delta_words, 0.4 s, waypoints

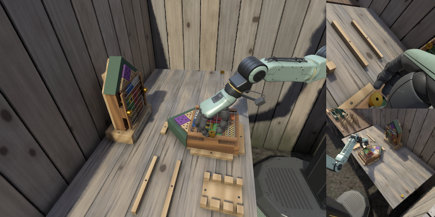R 141 516 530, 0 100 1, -100 0 -9, 33, tips 20 30 149, 31 82 150, 8 82 149, -13 48 80. Base. Camera 637, -6 59 80, 99 10 0

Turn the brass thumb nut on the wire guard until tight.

R left 1 down 1 ccw 27 close 1t500500500i500499500m500499500r500500500 B500500500
